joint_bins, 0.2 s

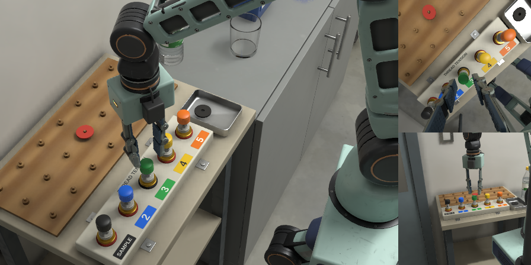R joints -15 11 -3 112 0 56 49, 437 85 125, 1 -1 -100, -61 -79 0, 38. Torso joints 310. Camera 115 690 961, 22 -62 -76, -94 -35 1

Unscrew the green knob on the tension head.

131 130 133 128 126 126 89 70 128
